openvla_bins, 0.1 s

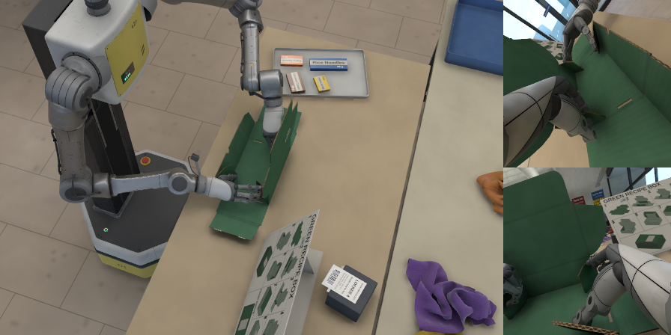R -17 51 1953, 70 -13 71, 68 42 -60, 104, tips 9 -9 132, 25 111 135, 6 112 135, -12 113 131. L 87 -90 2071, 28 58 77, 20 -82 54, 0, tips 17 -35 120, 21 -50 119, 7 -49 66, -11 -47 60. Base. Camera 1713, 1 -55 -83

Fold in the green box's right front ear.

127 128 120 130 130 129 252 128 128 128 128 128 127 128 128 128 128 128 128 128 128 128 128 128 128 0 128 128 128 128 128 128 128 128 128 128 128 128 128 128 128
